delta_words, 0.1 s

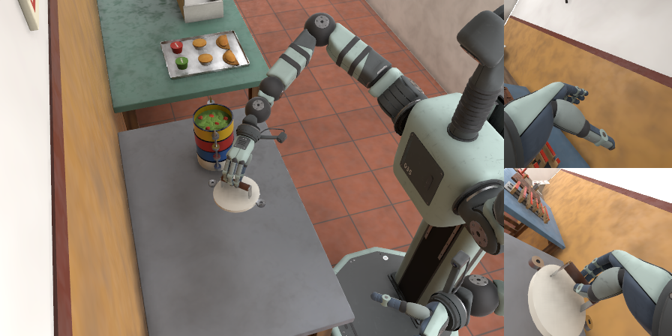R -37 943 773, -20 86 -46, -32 -51 -80, 13, tips 13 25 105, 18 51 105, 4 50 105, -10 48 102. L 203 718 300, -99 -1 16, 16 21 96, 81, tips 13 10 103, 18 -89 104, 3 -89 105, -11 -90 102. Base. Camera 1158, 0 75 66, 100 0 0

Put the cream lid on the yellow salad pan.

R left 12 up 19 away 45 cw 9 close 13t500514496i500493498m500498499r500497499 L right 0 B500500500
